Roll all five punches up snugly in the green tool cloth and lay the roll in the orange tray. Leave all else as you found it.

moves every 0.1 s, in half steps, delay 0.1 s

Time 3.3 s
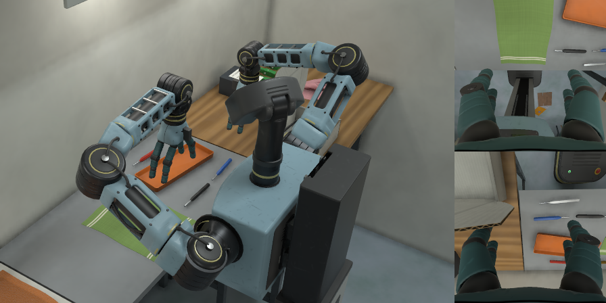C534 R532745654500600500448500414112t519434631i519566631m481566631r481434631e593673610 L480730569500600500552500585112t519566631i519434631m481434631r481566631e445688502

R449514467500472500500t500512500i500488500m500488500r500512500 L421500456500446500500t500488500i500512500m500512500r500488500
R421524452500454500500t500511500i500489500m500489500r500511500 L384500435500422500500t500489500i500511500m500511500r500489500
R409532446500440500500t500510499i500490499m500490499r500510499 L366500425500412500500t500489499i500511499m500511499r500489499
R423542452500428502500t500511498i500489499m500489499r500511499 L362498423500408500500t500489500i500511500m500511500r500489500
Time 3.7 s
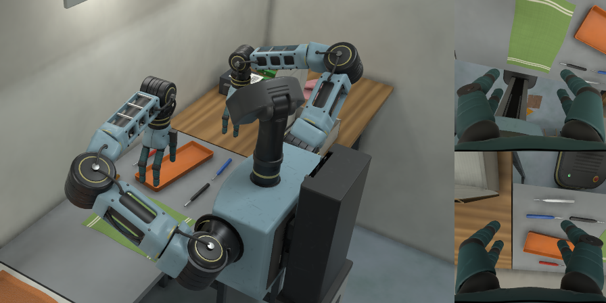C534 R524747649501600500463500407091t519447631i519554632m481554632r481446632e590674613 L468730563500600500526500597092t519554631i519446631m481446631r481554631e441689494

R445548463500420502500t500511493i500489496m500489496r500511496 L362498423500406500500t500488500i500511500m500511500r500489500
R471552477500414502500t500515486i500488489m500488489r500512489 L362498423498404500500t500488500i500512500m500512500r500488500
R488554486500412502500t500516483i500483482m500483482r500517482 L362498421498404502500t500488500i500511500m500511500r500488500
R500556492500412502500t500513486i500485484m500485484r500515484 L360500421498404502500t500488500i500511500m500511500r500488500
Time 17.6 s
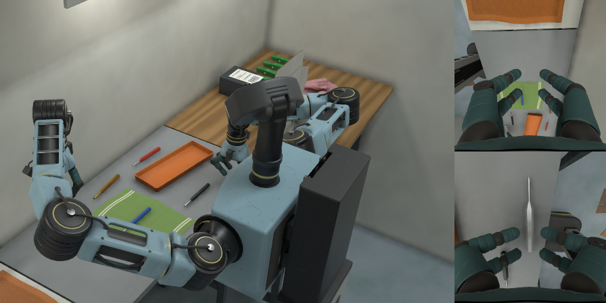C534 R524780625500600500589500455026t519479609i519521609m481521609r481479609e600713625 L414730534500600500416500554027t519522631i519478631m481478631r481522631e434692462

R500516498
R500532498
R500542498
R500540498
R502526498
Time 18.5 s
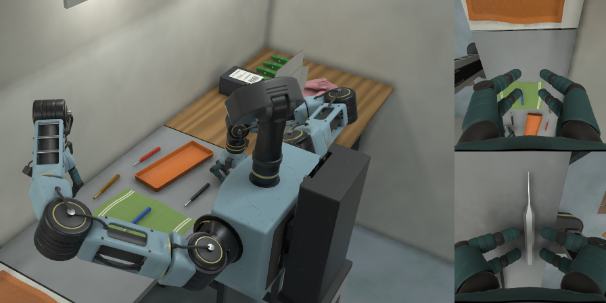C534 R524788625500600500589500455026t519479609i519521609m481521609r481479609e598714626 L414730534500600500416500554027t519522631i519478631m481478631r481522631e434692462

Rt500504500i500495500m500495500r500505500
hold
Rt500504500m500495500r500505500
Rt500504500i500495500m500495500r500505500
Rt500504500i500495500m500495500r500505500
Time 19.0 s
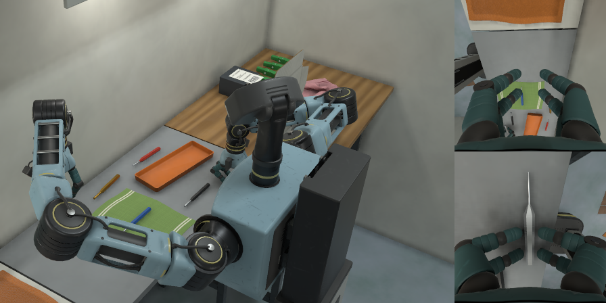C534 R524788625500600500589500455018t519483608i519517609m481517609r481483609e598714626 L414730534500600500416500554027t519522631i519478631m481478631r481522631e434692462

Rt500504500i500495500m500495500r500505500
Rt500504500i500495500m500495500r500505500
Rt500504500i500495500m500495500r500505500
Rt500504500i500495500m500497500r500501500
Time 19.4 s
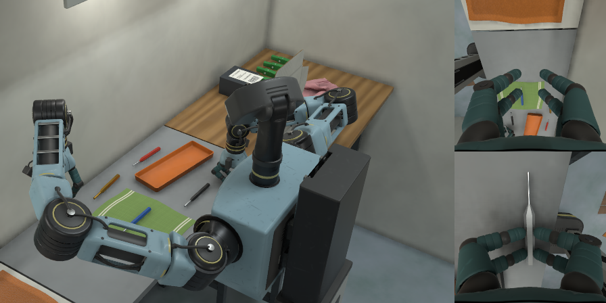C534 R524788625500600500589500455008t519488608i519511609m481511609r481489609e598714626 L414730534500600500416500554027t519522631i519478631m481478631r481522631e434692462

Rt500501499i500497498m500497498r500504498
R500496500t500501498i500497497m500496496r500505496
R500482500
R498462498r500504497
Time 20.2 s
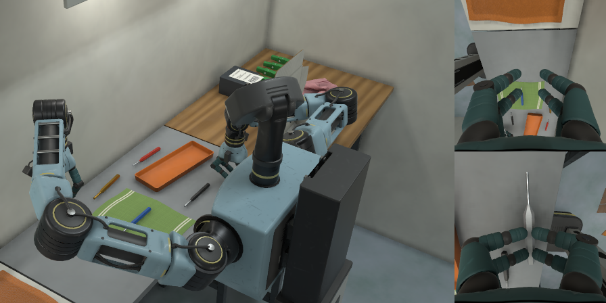C534 R522780624500600500589500454004t519489608i519509608m481510609r481490609e598714626 L414730534500600500416500554027t519522631i519478631m481478631r481522631e434692462

R388484425t500504498i500494496m500493495r500507495e363544561
R380494419500504500500
R378496417500504500500t500504497i500493495m500492494r500508494
R378498415500506500500i500492494r500509494
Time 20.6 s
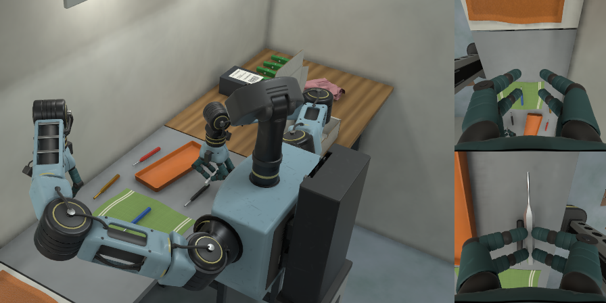C534 R506775614500600500588500453004t519490608i519509608m481510609r481490609e579720635 L414730534500600500416500554027t519522631i519478631m481478631r481522631e434692462

R378498413t500505496m500491493r500509493
R378500415500506502500i500491493r500510492
R378500415m500490493
R380498415500506502500t500506496i500490492m500489492r500511492
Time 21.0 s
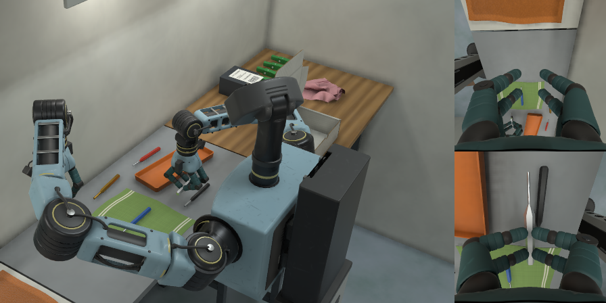C534 R486775600501600500587499450003t519490608i519509608m481510609r481490609e552726637 L414730534500600500416500554027t519522631i519478631m481478631r481522631e434692462

R378498415
R378498417500504502500t500507495i500489491m500488491r500512490
R382504419500504502500
R392510425500504504500i500488490m500488490r500513490
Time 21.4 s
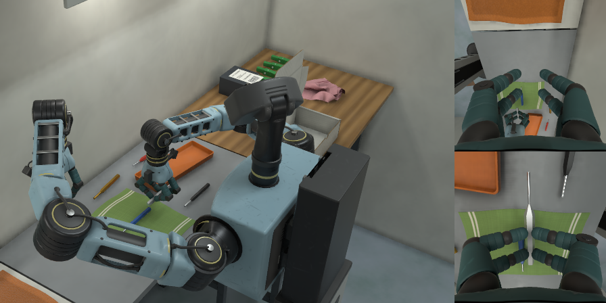C534 R466775587501600500585499448003t519490608i519509608m481509609r481490609e528728629 L414730534500600500416500554027t519522631i519478631m481478631r481522631e434692462

R419528444500504504500t500507494m500487489r500514488
R447546463t500508494i500487489
R474554483i500486488m500486488
R490550494t500508493r500515487
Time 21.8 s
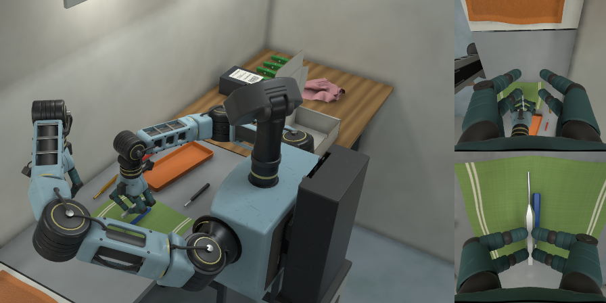C534 R451779576501600500584499446003t519490608i519509608m481509609r481490609e514729619 L414730533500600500416500554027t519522631i519478631m481478631r481522631e434692462

R498534500t500509493i500485487m500485487
R502518502r500516486
Rt500509492i500485486m500484486r500516485
hold
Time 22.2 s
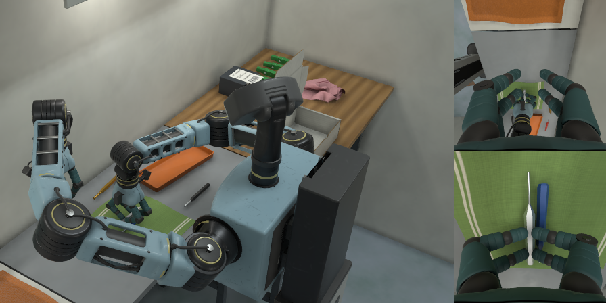C534 R450785575500600500584500446003t519490608i519509608m481509609r481490609e513732618 L414730534500600500416500554027t519522631i519478631m481478631r481522631e434692462

Rt500510492i500484485m500483485r500517484
hold
Rt500511491i500483484m500483483r500518483
hold
R502498502
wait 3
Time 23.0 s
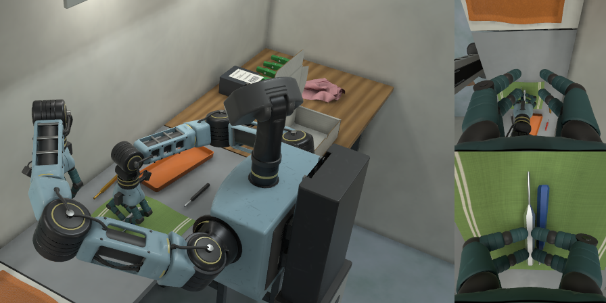C534 R450786576500600500584500446003t519490608i519509608m481509609r481491609e514732618 L414730534500600500416500554027t519522631i519478631m481478631r481522631e434692462

Rt500509493i500486488m500486487r500515487
R504490500t500503498i500495496m500495496r500506496 L504498502
R508464504t500499500i500501500m500501500r500499500
R518438510t500497500i500503500m500503500r500497500
R551430533t500495500i500505500m500505500r500494500
R585442558t500491500i500511500m500511500r500489500
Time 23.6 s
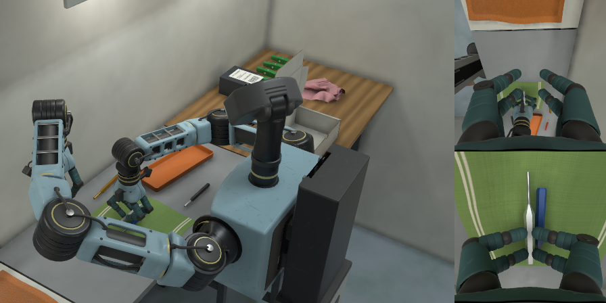C534 R451782576500600500584500446005t519489608i519510608m481510609r481490609e514730619 L414730534500600500416500554027t519522631i519478631m481478631r481522631e434692462

R618466579t500492501i500510501r500491500
R634482593
R644494597e656486568
R646498597e665480554
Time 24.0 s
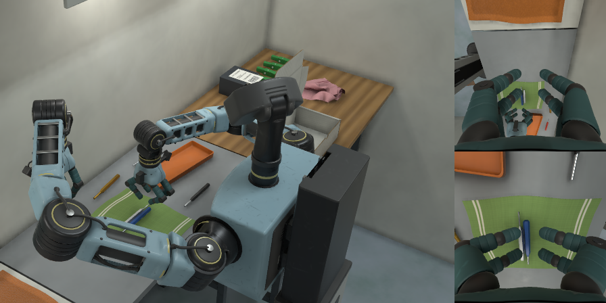C534 R466774587499600500584501446024t519480608i519520609m481520609r481480609e529728630 L414730534500600500416500554027t519522631i519478631m481478631r481522631e434692462

R646502595
R640508591
R616526573
R583542554
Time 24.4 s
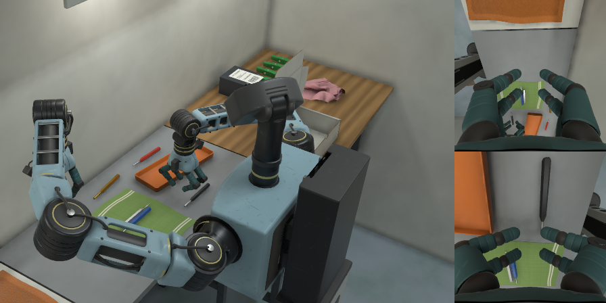C534 R489774603499600500584501446026t519479609i519521609m481521609r481479609e557725638 L414730534500600500416500554027t519522631i519478631m481478631r481522631e434692462

R549540531
hold
hold
L502500498
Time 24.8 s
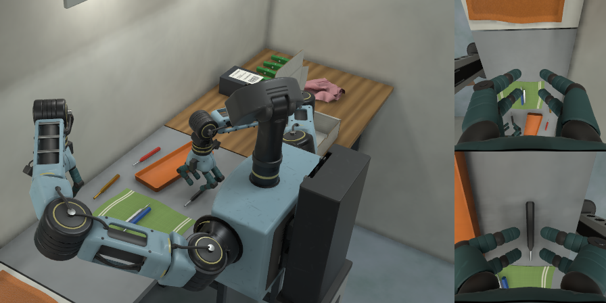C534 R499780610499600500584501446026t519479609i519521609m481521609r481479609e571724637 L415730534500600500416500554027t519522631i519478631m481478631r481522631e434692462

hold
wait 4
R500498496
hold
hold
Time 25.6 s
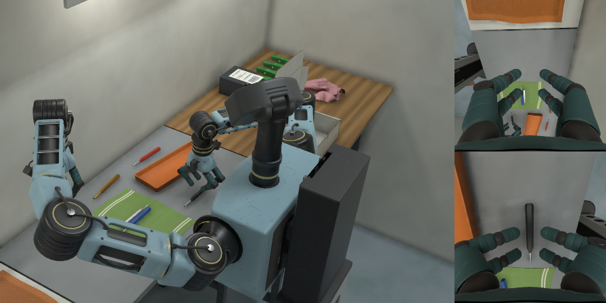C534 R499780610500600500584500446026t519479609i519521609m481521609r481479609e571724637 L415730534500600500416500554027t519522631i519478631m481478631r481522631e434692462

hold
hold
R502516500
R502532500
R502542500
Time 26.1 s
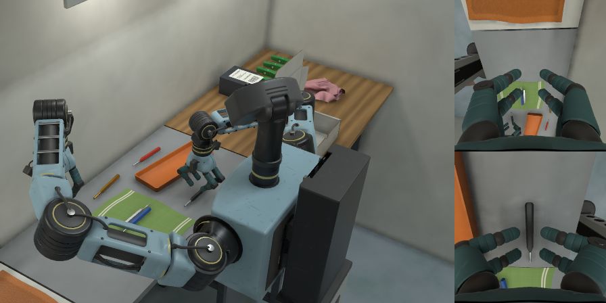C534 R499781610500600500584500446026t519479609i519521609m481521609r481479609e571724637 L415730534500600500416500554027t519522631i519478631m481478631r481522631e434692462

R502540500
R502528500
hold
hold
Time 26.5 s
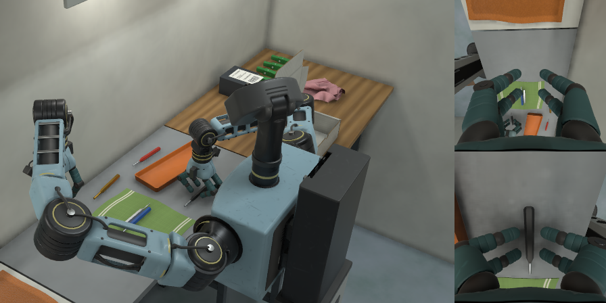C534 R499787610500600500584500446026t519479609i519521609m481521609r481479609e570726637 L415730534500600500416500554027t519522631i519478631m481478631r481522631e434692462

hold
hold
Rt500505500i500495500m500495500r500505500
hold
Rt500505500i500495500
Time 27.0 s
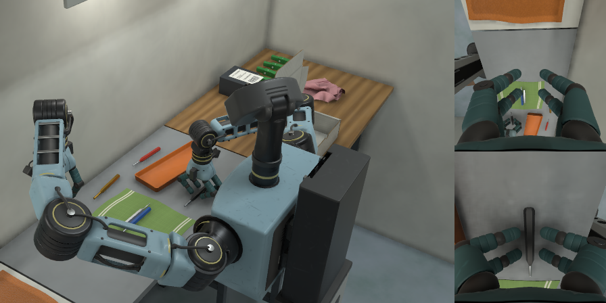C534 R499788610500600500584500446021t519482609i519519609m481519609r481481609e571726637 L415730534500600500416500554027t519522631i519478631m481478631r481522631e434692462

Rt500505500i500495500m500495500r500505500
Rt500505500i500495500m500495500r500505500
Rt500505500i500495500m500495500r500505500
Rt500505500i500495500m500495500r500505500
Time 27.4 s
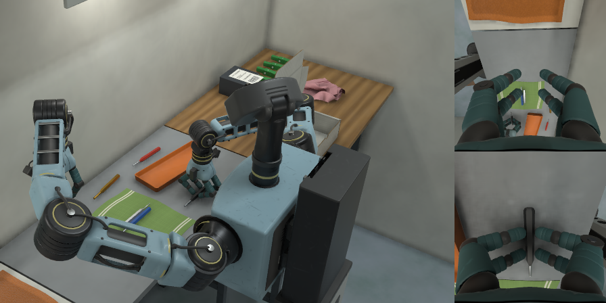C534 R499788610500600500584500446009t519488609i519513609m481514609r481487609e571726637 L415730534500600500416500554027t519522631i519478631m481478631r481522631e434692462

Rt500505500i500495500m500495500r500505500
Rt500499500i500501500m500495500r500505500
Rt500502498i500496497m500497498r500504498
R502490498i500495496m500497497r500503497
R502474498
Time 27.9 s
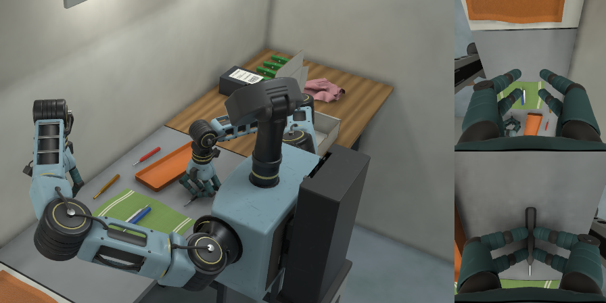C534 R499788610500600500584500446005t519490609i519511609m481510610r481490610e571726637 L415730534500600500416500554027t519522631i519478631m481478631r481522631e434692462

R490450492r500503497
R472428483t500503498m500496497r500504497
R443430467i500495497
R411450450t500504497i500494496m500495496r500505496e382502503
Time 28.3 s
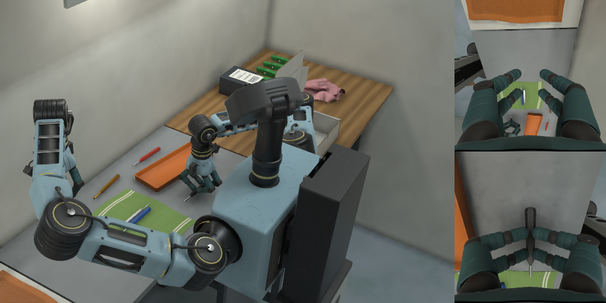C534 R498782609500600500584500446004t519490609i519510609m481510609r481490609e569725637 L415730534500600500416500554027t519522631i519478631m481478631r481522631e434692462

R386474435
R374490427t500505497i500493495m500493495r500506495
R370496423
R370498423t500505496i500492494m500492494r500507494
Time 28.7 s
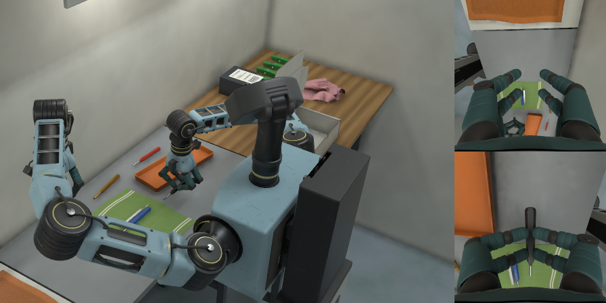C534 R482775601501600500584500446004t519491609i519510609m481510609r481490609e549726637 L414730534500600500416500554027t519522631i519478631m481478631r481522631e434692462

R370500423
R374504425t500506496i500491494m500491493r500508494
R392518437t500506495i500490493m500490492r500509493
R423538454
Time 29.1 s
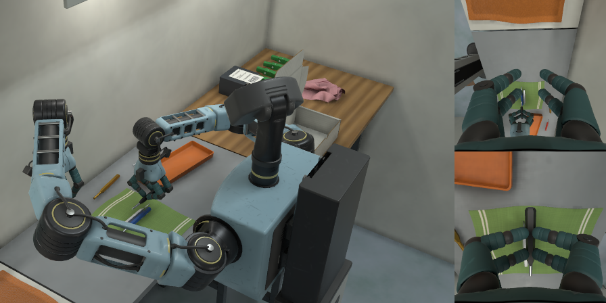C534 R461775589501600500584499446003t519491609i519510609m481510609r481491608e525727628 L414730534500600500416500554027t519522631i519478631m481478631r481522631e434692462

R453550473t500507495r500510492
R480554488i500489492m500489491r500511491
R494544496
Rt500508494i500488491m500488490r500512490
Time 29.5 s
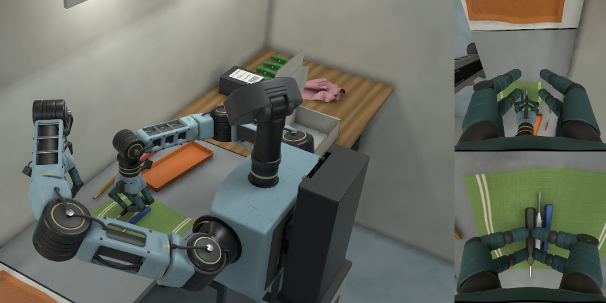C534 R450782582501600500584499446003t519491608i519510609m481510609r481491608e516730621 L414730534500600500416500554027t519522631i519478631m481478631r481522631e434692462

hold
Rt500509493i500487490m500487489r500513489
R502500500
Rt500510492i500486488m500486487r500514488
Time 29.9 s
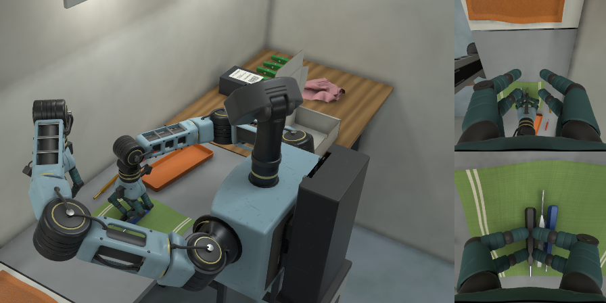C534 R450786582500600500584500446003t519491608i519510609m481510609r481491608e516731621 L414730534500600500416500554027t519522631i519478631m481478631r481522631e434692462

hold
Ri500485488m500485487r500515487
Ri500485487m500485486
R502498502t500511491i500484486m500484485r500515486
hold
Rt500511490i500483485m500483484r500516484
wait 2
Rt500506495i500490493m500490492r500510492
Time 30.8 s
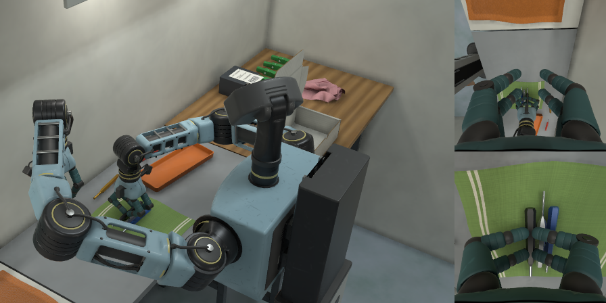C534 R450786583500600500584500446003t519491608i519510608m481510608r481491608e516732621 L414730534500600500416500554027t519522631i519478631m481478631r481522631e434692462

R504490500t500500501i500501500m500501500r500500501
R504464500t500498500i500502500m500502500r500498500
R504434506t500495500i500505500m500504500r500495500
R509416534t500489500i500510500m500510500r500489500
R518418570t500481505i500519506m500519506r500481505
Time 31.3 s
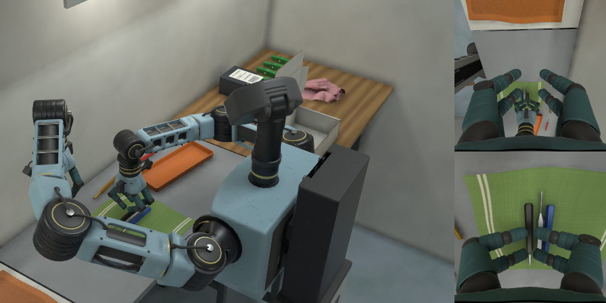C534 R450779583500600500584500446009t519488609i519513609m481512608r481488609e517730621 L414730534500600500416500554027t519522631i519478631m481478631r481522631e434692462

R527440611t500474516i500529520m500529520r500471520
R533468641500498500500t500467521i500533521m500533521r500467521
R536488661
R538496667500498500500i500514506m500515506r500485506
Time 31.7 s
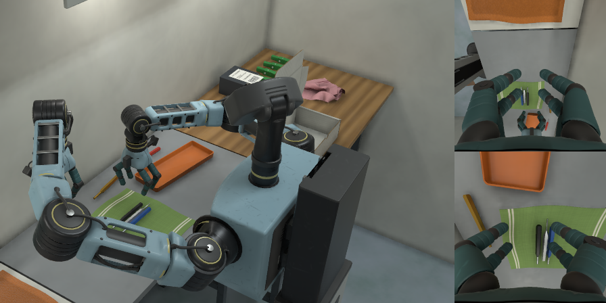C534 R454770601500600500584500446073t519454628i519544628m481543628r481457628e524725627 L414730534500600500416500554027t519522631i519478631m481478631r481522631e434692462

R540498669500498498500
R540498669
R540500669502498500500i500501500
R538504663502498500500
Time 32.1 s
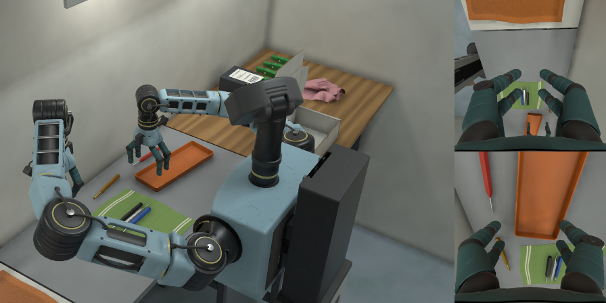C534 R460770628500600499585499447090t519447631i519553631m481553631r481447631e535724633 L415730534500600500416500554027t519522631i519478631m481478631r481522631e434692462

R533518637
R527532605502498500500
R515530562
R509520530
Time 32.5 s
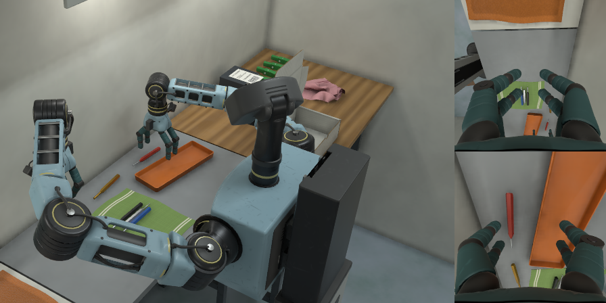C534 R465773650500600499586499448090t519447631i519553631m481553631r481447631e539723635 L415730534500600500416500554027t519522631i519478631m481478631r481522631e434692462

hold
hold
hold
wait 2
R500498496
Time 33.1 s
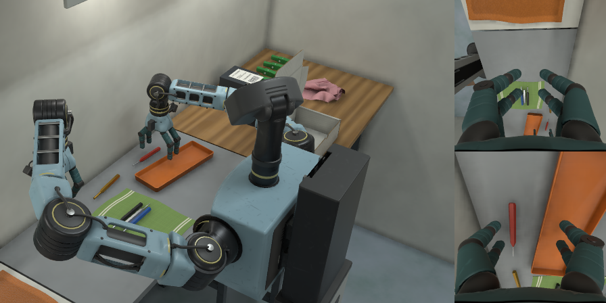C534 R465775652500600500586500448090t519447631i519553631m481553631r481447631e540724635 L415730534500600500416500554027t519522631i519478631m481478631r481522631e434692462

R498498496
hold
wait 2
R498500500500502500500t500506500i500494500m500494500r500506500
R494502502500504500500t500512494i500488494m500488495r500512494
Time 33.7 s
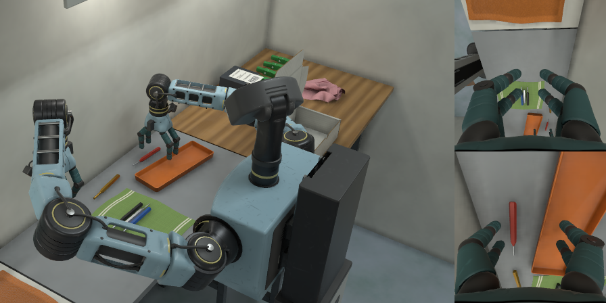C534 R465775652500600500586500448090t519447631i519553631m481553631r481447631e539724635 L415730534500600500416500554027t519522631i519478631m481478631r481522631e434692462

R490504506500506500500t500512493i500488493m500488494r500512493
R486506506502506500500t500517484i500484485m500485486r500516485
R486506508502506500500t500515485i500484484m500484484r500516484
R486506506502506500500t500512488i500487487m500487486r500513487
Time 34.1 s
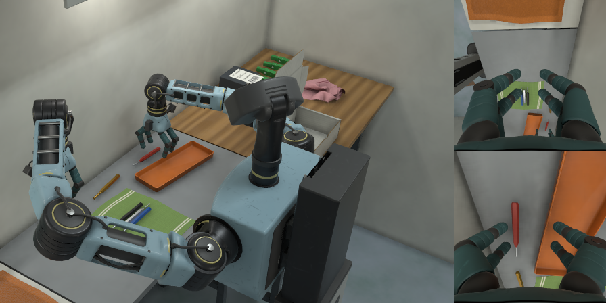C534 R463776653500600500584500446061t519462623i519539624m481540625r481461624e537724634 L415730534500600500416500554027t519522631i519478631m481478631r481522631e434692462

R488504506500506502500t500509493i500491491m500491490r500509491
R488506506500506502500t500507496i500492495m500492494r500508495
R488506506500506502500t500501499i500497499m500497499r500503499
R486510508500506500500t500506495i500489493m500489493r500511493
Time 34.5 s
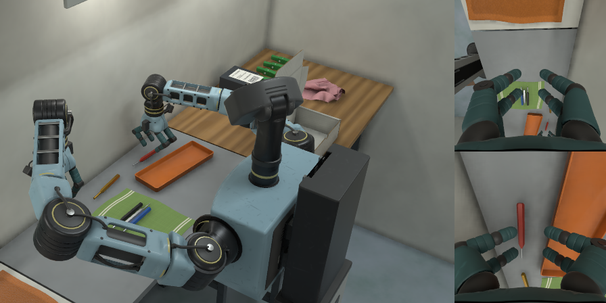C534 R461777654500600500582500443032t519477610i519525611m481526611r481475611e535724633 L415730534500600500416500554027t519522631i519478631m481478631r481522631e434692462

R488518506500506500500t500502499i500498499m500497499r500502499
R490526504t500505498i500493496m500493496r500507496
R494532504t500499502i500502502m500502502r500498502
R496536502
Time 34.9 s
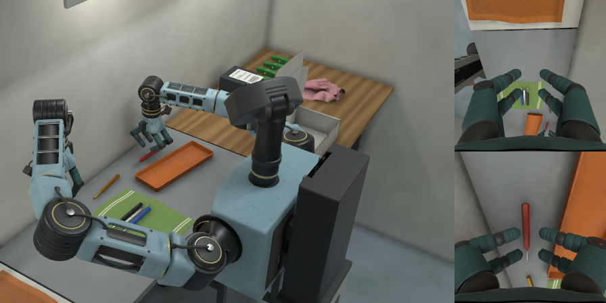C534 R458780656500600499581500441022t519480608i519519608m481519608r481481608e531725631 L415730534500600500416500554027t519522631i519478631m481478631r481522631e434692462

R498538502
R500536500
R502526500r500499500
hold
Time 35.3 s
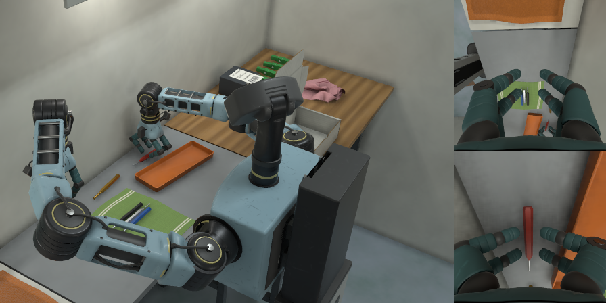C534 R458786656500600499580500440025t519479609i519520609m481521609r481480609e530727630 L415730534500600500416500554027t519522631i519478631m481478631r481522631e434692462

hold
hold
hold
Rt500505500i500495500m500495500r500505500
hold
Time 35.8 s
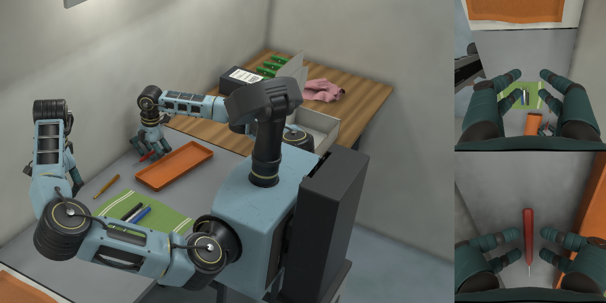C534 R458788656500600500580500441025t519479609i519520609m481521609r481479609e530728630 L415730534500600500416500554027t519522631i519478631m481478631r481522631e434692462

Rt500505500i500495500m500495500r500505500
Rt500505500i500495500m500495500r500505500
Rt500505500i500495500m500495500r500505500
Rt500505500i500495500m500495500r500505500
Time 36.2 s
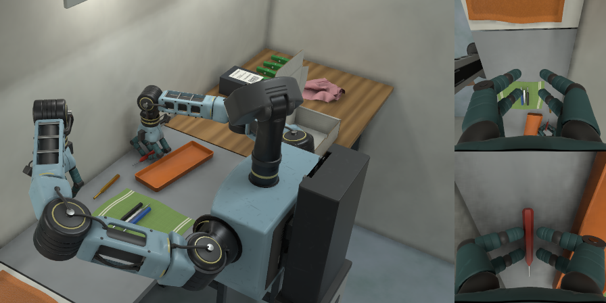C534 R458788656500600500580500441014t519485609i519515609m481515609r481485609e530728630 L415730534500600500416500554027t519522631i519478631m481478631r481522631e434692462

Rt500505500i500495500m500495500r500505500
Rt500505500i500495500m500495500r500505500
Rt500501499i500499499m500499499r500500499
Rt500502497i500495496m500496497r500504497
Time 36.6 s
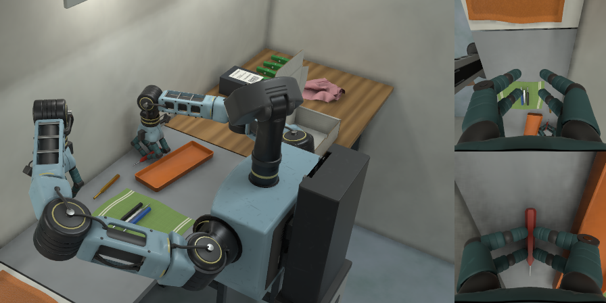C534 R458788656500600500580500441005t519490610i519511610m481511610r481489610e530728630 L415730534500600500416500554027t519522631i519478631m481478631r481522631e434692462

R502498498
R502484498
R502464496i500497498r500503498
R500440484t500503498i500496497
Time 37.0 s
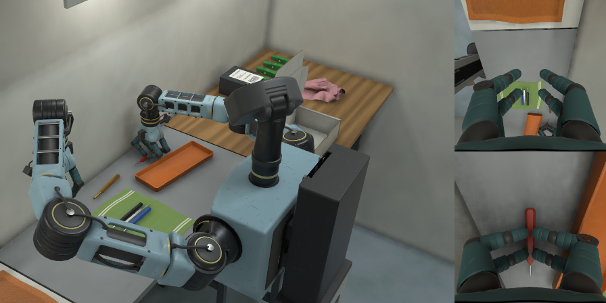C534 R458787656500600500580500441004t519490609i519510609m481510609r481490609e530728630 L415730534500600500416500554027t519522631i519478631m481478631r481522631e434692462

R497424464m500496497r500504497
R490436430500498500500
R484458398t500504498i500494496m500495496r500505496
R479480374500496500500
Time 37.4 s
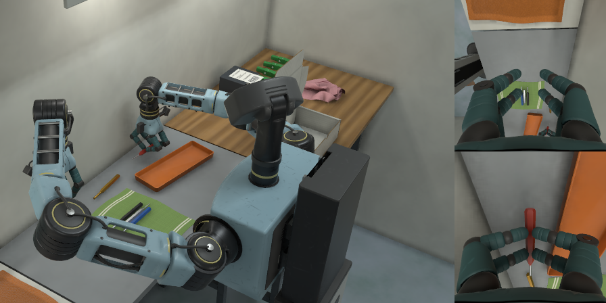C534 R457778652500600500581500441004t519490609i519510609m481510609r481490609e532725632 L415730534500600500416500554027t519522631i519478631m481478631r481522631e434692462

R477490363t500505497i500493495m500493495r500507495
R477496359500496500500
R477498357t500505496i500492494m500492494r500508494
R479500358498496500500
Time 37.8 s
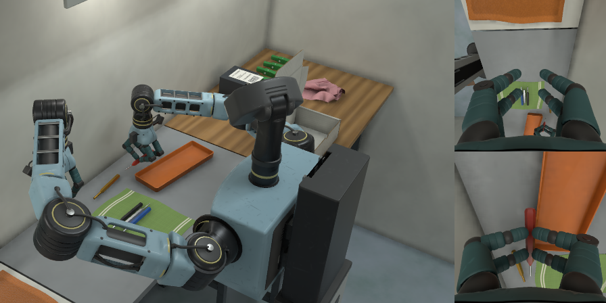C534 R453775632500600501582501442003t519490609i519510609m481510609r481490608e530725631 L415730534500600500416500554027t519522631i519478631m481478631r481522631e434692462

R479500356t500506495i500491493m500491493r500509493e451504473
R479500358498496500500e449502469
R479500360t500507495i500490492m500490492r500510492
R479504364498496500500
